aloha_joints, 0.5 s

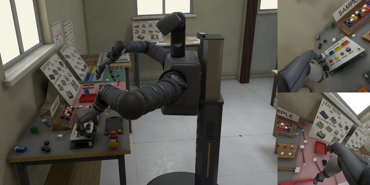R joints 100 58 -82 126 -113 95 -100, 489 -226 172, 0 0 -100, 97 -26 0, 96, tips 15 -12 123, 21 106 124, 4 106 125, -13 107 122, -28 104 102. L joints 120 70 -124 138 -126 74 -93, 441 272 70, 0 0 -100, -97 -22 0, 18, tips 15 -30 124, 24 -63 126, 6 -62 125, -10 -40 64, -21 -39 58. Torso joints 533. Base. Camera 35 1300 659, 15 -92 -35, -99 -15 -4
[2.088, 1.219, -2.166, 2.405, -2.195, 1.287, -1.622, 0.19, 0.015, -0.030, 0.124, 0.024, -0.063, 0.126, 0.006, -0.062, 0.125, -0.010, -0.040, 0.064, -0.021, -0.039, 0.058, 1.748, 1.004, -1.430, 2.191, -1.965, 1.656, -1.747, 1.00, 0.015, -0.012, 0.123, 0.021, 0.106, 0.124, 0.004, 0.106, 0.125, -0.013, 0.107, 0.122, -0.028, 0.104, 0.102, 0.533, 0.000, 0.000, 0.000]

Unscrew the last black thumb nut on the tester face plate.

[2.012, 1.123, -2.088, 2.390, -2.171, 1.471, -1.351, 0.03, 0.016, -0.036, 0.122, 0.023, -0.058, 0.124, 0.007, -0.061, 0.124, -0.010, -0.040, 0.059, -0.021, -0.040, 0.054, 1.747, 1.004, -1.431, 2.188, -1.966, 1.654, -1.750, 1.00, 0.015, -0.012, 0.123, 0.021, 0.106, 0.124, 0.004, 0.106, 0.125, -0.013, 0.107, 0.122, -0.028, 0.104, 0.102, 0.532, 0.000, 0.000, 0.000]
